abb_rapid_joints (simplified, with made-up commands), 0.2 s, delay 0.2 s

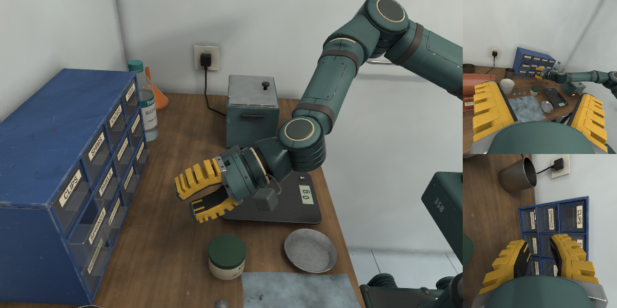R joints 12 61 47 94 33 -42 11, 731 55 164, 87 30 -39, 38 7 92, 32. L joints 45 -21 -12 137 76 77 60, 338 346 362, 85 -52 -7, -50 -84 21, 87. Torso joints 105. Camera 673 406 525, 0 -80 -61, -100 -3 4
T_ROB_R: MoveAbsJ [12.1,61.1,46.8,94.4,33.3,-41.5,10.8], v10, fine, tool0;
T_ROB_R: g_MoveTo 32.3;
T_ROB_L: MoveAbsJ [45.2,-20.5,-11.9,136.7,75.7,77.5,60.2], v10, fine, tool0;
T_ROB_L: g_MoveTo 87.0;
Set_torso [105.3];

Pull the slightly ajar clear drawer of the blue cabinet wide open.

T_ROB_R: MoveAbsJ [2.6,73.9,44.1,79.5,21.1,-57.1,17.5], v300, fine, tool0;
T_ROB_R: g_MoveTo 30.8;
T_ROB_L: MoveAbsJ [45.2,-20.5,-12.0,136.7,75.6,77.5,60.2], v10, fine, tool0;
